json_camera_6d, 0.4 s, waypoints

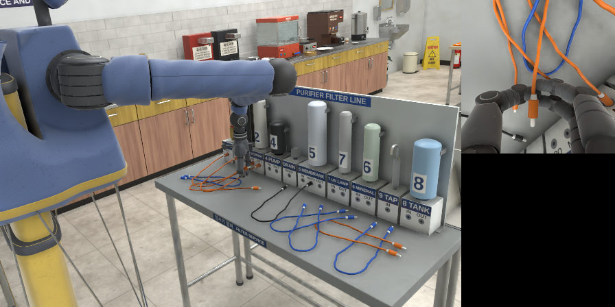R 58 97 1800, 9 92 38, 20 -39 90, 0, tips 0 -6 157, 15 2 159, -15 4 159. Camera 788, -8 -93 -36
{"arm": {"position": [0.058, 0.097, 1.800], "rotation": [-0.976, 0.006, 0.219, 0.199, -0.392, 0.898], "gripper": 0.000, "thumb": [0.000, -0.006, 0.157], "index": [0.015, 0.002, 0.159], "middle": [-0.015, 0.004, 0.159]}}

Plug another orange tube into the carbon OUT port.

{"arm": {"position": [0.068, 0.115, 1.791], "rotation": [-0.960, -0.019, 0.278, 0.263, -0.391, 0.882], "gripper": 0.000, "thumb": [0.000, -0.001, 0.154], "index": [0.015, -0.002, 0.156], "middle": [-0.015, 0.000, 0.157]}}
